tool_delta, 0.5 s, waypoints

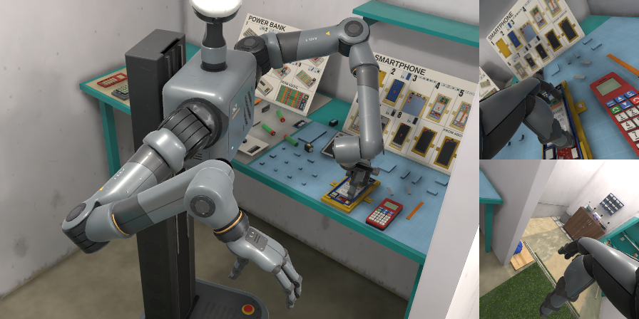R 60 773 710, 0 100 0, 95 0 -32, 96, tips 17 -13 122, 29 106 123, 6 107 125, -18 107 121. L 373 993 1295, 0 100 1, -52 1 -85, 51, tips 15 0 124, 28 -90 125, 6 -45 63, -14 -43 56. Base. Camera 1026, 1 57 82, 100 -2 0

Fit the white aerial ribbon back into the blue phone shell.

R500500500t500500500i500500500m500500500r500500500 L500500501500500500506t501503500i500493500m500501512r500503509 B500500500
